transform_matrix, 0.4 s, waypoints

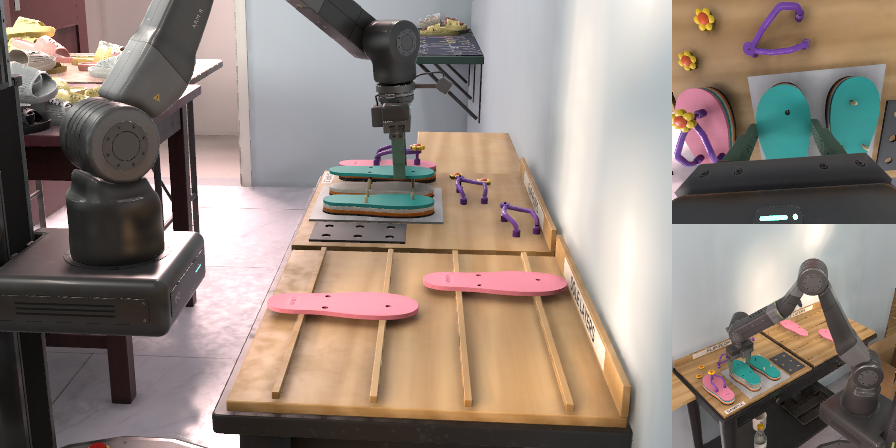R 494 293 68, 7 0 -100, 0 -100 0, 75. Base. Camera 531 -1320 459, -9 95 -30, 100 9 -1
matrix: 0.997 -0.003 0.071 0.494 -0.003 -1.000 -0.004 0.293 0.071 0.004 -0.997 0.068; gripper: 0.075
base: 0.000 0.000 0.000

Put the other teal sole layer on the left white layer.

matrix: 0.998 -0.009 0.064 0.495 -0.008 -1.000 -0.002 0.291 0.064 0.001 -0.998 0.066; gripper: 0.069
